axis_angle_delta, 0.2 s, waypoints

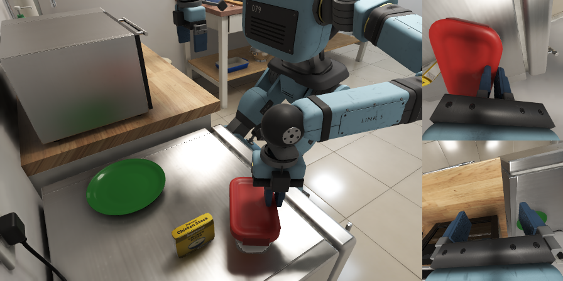R 505 81 1117, 0 0 -100, 0 100 0, 94. L 585 566 932, 4 6 -100, -83 56 0, 11. Camera 886 834 1376, -40 -69 -60, -85 52 -3

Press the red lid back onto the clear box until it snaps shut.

right position: 0.0 0.0 0.0
left position: -0.1 0.4 -0.4; rotation: -0.82 0.57 -0.01 4.3; gripper: 2.0
